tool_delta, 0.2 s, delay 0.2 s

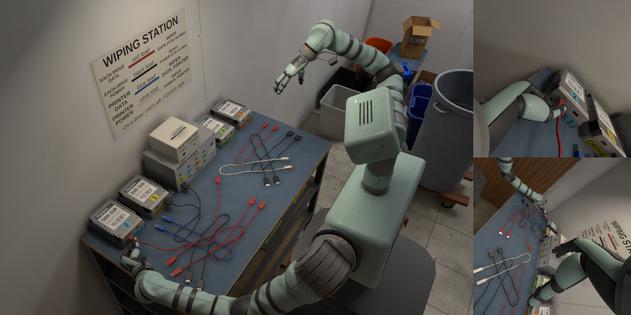R 181 769 1093, -9 98 15, -85 0 -53, 81, tips 13 -10 103, 18 89 104, 3 90 105. L -337 1099 683, 6 11 99, 94 -35 -2, 0, tips 28 -36 103, 14 -42 105, 6 -38 53. Base. Camera 1132, 0 71 70, 100 0 0

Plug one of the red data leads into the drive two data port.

R500500500500500500500t500500500 L502497500498499500500t487489496i503514493m500500501 B500500500
